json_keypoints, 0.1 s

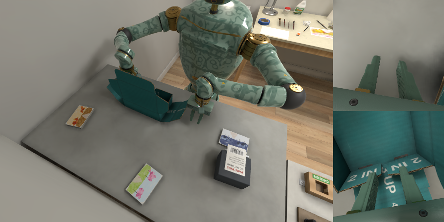R 544 -199 75, 9 0 -100, 98 16 9, 35. L 477 189 60, 21 4 -98, 20 -98 1, 28. Base. Camera 900 348 707, -47 -38 -80, -63 78 0
{"right": {"points": [533.2, -199.1, 194.8, 516.6, -202.9, 72.9, 570.4, -194.1, 77.5]}, "left": {"points": [451.3, 184.7, 177.6, 481.7, 165.8, 60.6, 471.9, 212.5, 60.3]}, "base": [0.0, 0.0, 0.000]}

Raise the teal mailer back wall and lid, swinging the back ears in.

{"right": {"points": [536.0, -199.7, 183.6, 516.7, -203.7, 62.0, 572.3, -194.8, 65.9]}, "left": {"points": [453.8, 183.1, 176.4, 483.9, 164.4, 59.3, 474.2, 211.0, 59.0]}, "base": [-0.1, -0.1, -0.001]}
